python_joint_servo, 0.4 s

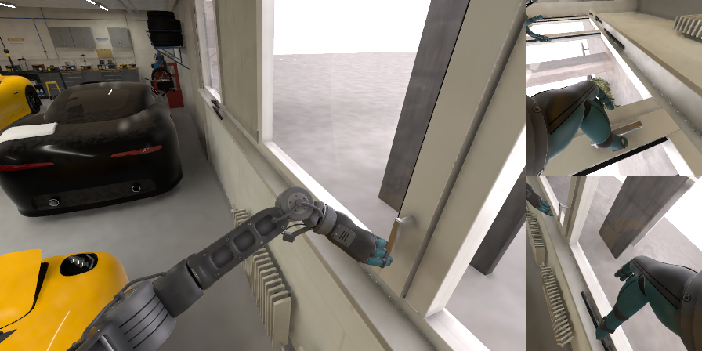R joints 56 108 -4 116 112 -96 24, 315 -427 1721, 0 0 -100, 100 0 0, 96, tips 15 -12 123, 21 106 124, 4 106 125, -13 107 122. L joints 65 26 -44 68 -82 61 62, 729 75 1491, 78 -40 -49, 47 88 3, 40, tips 15 -9 124, 15 -85 125, 7 -44 74, -10 -41 66. Torso joints 726. Base. Head 34 29. Camera 235 51 1917, 72 49 -49, 56 -83 0
right.servo_j([0.981, 1.882, -0.073, 2.033, 1.960, -1.676, 0.420])
right.gripper.move(0.096)
right.move_thumb(0.015, -0.012, 0.123)
right.move_index(0.021, 0.106, 0.124)
right.move_middle(0.004, 0.106, 0.125)
right.move_ring(-0.013, 0.107, 0.122)
left.servo_j([1.142, 0.447, -0.764, 1.194, -1.423, 1.056, 1.078])
left.gripper.move(0.040)
left.move_thumb(0.015, -0.009, 0.124)
left.move_index(0.015, -0.085, 0.125)
left.move_middle(0.007, -0.044, 0.074)
left.move_ring(-0.010, -0.041, 0.066)
torso.move(0.726)
base.move(0.000, 0.000, 0.000)
head.move(0.593, 0.508)

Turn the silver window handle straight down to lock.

right.servo_j([0.979, 1.883, -0.071, 2.033, 1.959, -1.676, 0.420])
left.servo_j([1.067, 0.607, -0.729, 1.442, -1.397, 1.063, 1.178])
left.move_thumb(0.015, -0.008, 0.123)
left.move_middle(0.007, -0.043, 0.074)
